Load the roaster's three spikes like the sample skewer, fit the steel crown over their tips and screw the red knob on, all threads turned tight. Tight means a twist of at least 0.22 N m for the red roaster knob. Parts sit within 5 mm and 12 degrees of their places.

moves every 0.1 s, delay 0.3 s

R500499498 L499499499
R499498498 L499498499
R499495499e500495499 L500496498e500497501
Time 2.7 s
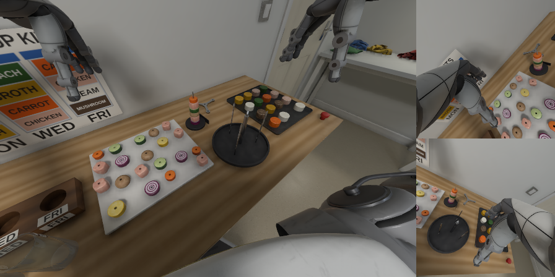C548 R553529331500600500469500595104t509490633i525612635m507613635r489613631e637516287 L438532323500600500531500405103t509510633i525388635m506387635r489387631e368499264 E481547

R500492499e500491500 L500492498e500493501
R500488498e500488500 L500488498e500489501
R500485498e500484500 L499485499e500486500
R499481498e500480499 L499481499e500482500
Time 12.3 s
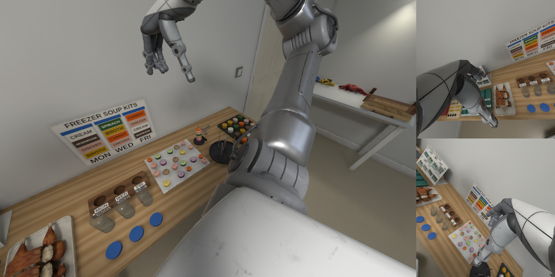C544 R476530341500600500415500552084t509490633i519612635m505569620r487571625e569517362 L394533261500600500585500448103t509510633i525388635m506387635r489387631e379501171 E441543

Rr500500494
Rm500500499r500501496
hold
hold
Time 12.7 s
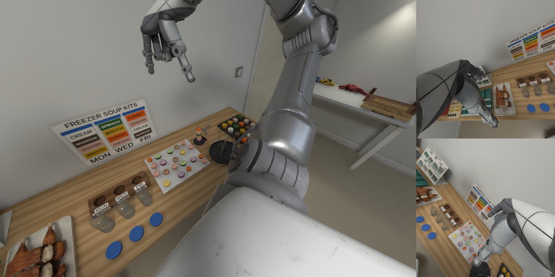C544 R476530341500600500415500552074t509490633i516612634m507547581r489542576e568517362 L394533261500600500585500448103t509510633i525388635m506387635r489387631e379501171 E441543

hold
R499500496498500501500
R497502493493501502500
R494503489488503504500
R491504486483504505500
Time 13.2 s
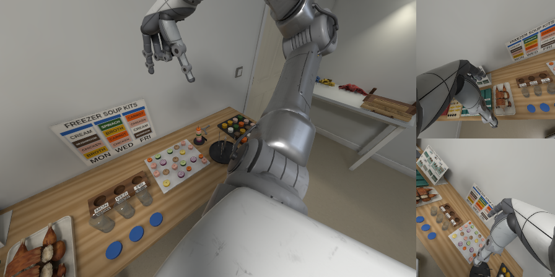C544 R476530341500600499415500552074t509490633i516612634m507547580r489543572e568517362 L394533261500600500585500448103t509510633i525388635m506387635r489387631e379501171 E441543

R488504482478505506500
R487502479473507507500
R485499477467509506500
R484496477461510505500
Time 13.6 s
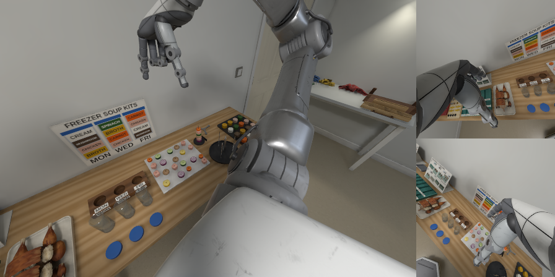C544 R472532336493598479417506556074t509490633i516612634m507547580r489543572e568520364 L394533261500600500585500448103t509510633i525388635m506387635r489387631e379501171 E441543

R483490478455512504500
R482484481450515502500
R481478488445517499500
R481474498439518495500
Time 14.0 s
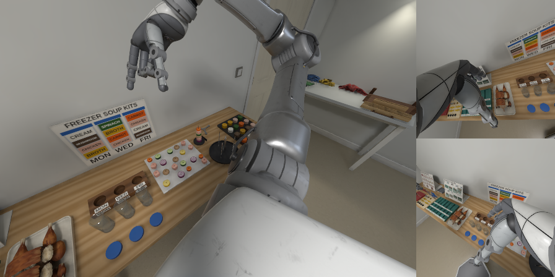C544 R465530325480574436424529558074t509490633i516612634m507547580r489543572e566527368 L394533261500600500585500448103t509510633i525388635m506387635r489387631e379500171 E441543

R480473511434518491500
R478474525429517487500
R477479540425516483500
R476490554421514479500
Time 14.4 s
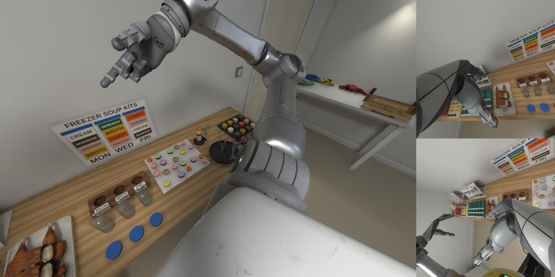C544 R456518321460505409438572531074t509490633i516612634m507547580r489543572e565542372 L394533261500600500585500448103t509510633i525388635m506387635r489387631e379500171 E441543

R476505566419511476500e499550497
R476523574416508474500e496552495
R476543577413506474500e498552491
R478563575411505475500e499550488
